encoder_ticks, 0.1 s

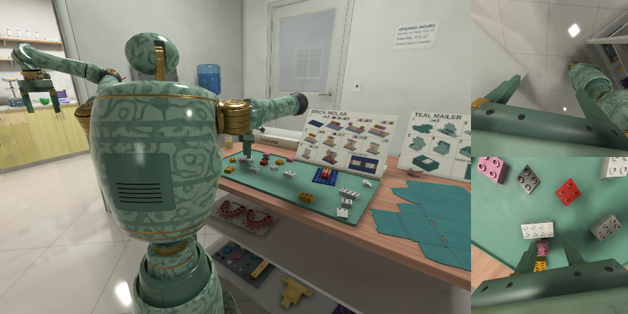R joints 109 55 -111 110 -118 90 98, 481 -273 54, 0 -1 -100, -94 -35 1, 48. L joints 124 12 63 99 13 136 8, 252 580 335, 0 0 -100, 0 -100 0, 110. Torso joints 245. Base. Camera -642 -295 453, 94 7 -34, 7 -100 -2
3291,2669,790,3299,706,3072,3163,48,3459,2185,2762,3178,2195,3595,2144,110,245,0,0,2048

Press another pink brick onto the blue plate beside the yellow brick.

3266,2622,810,3268,705,3066,3232,48,3460,2185,2762,3178,2194,3595,2143,110,245,0,0,2048
